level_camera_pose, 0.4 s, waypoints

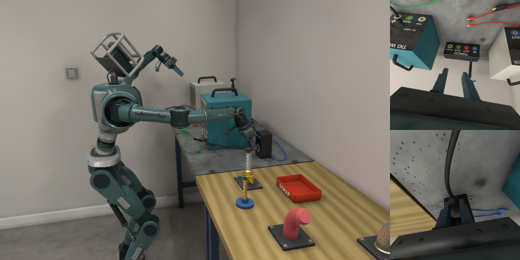R 276 550 1405, 41 91 8, -20 0 98, 20. L -96 239 1943, 71 71 -3, 3 1 100, 33. Base. Camera 1487, -1 30 95, 100 3 0
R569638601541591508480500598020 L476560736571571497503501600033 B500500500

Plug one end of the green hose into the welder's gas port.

R568637601540591509480500598033
